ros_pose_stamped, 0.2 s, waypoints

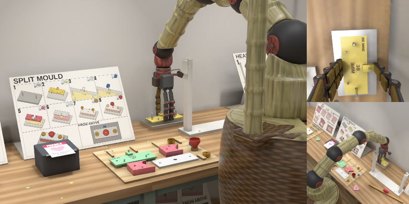R 779 -121 43, 1 0 -100, 99 -10 1, 73. Camera -741 958 604, 80 -54 -26, -56 -83 -1
pose: {position: {x: 0.7790, y: -0.1214, z: 0.0425}, orientation: {x: 0.743, y: 0.669, z: 0.002, w: 0.004}}
gripper: {position: 0.0732}

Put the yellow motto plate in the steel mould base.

pose: {position: {x: 0.7790, y: -0.1214, z: 0.0385}, orientation: {x: 0.743, y: 0.670, z: -0.002, w: -0.001}}
gripper: {position: 0.0675}
